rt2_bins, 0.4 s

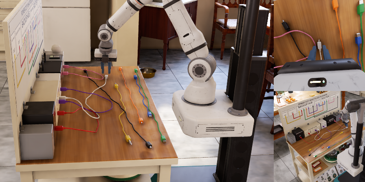R 488 -282 804, -3 -25 -97, -99 12 0, 22. Base. Camera 555 1654 1471, -11 -92 -37, -99 11 3

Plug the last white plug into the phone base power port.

0 127 126 110 127 127 132 204 128 128 128
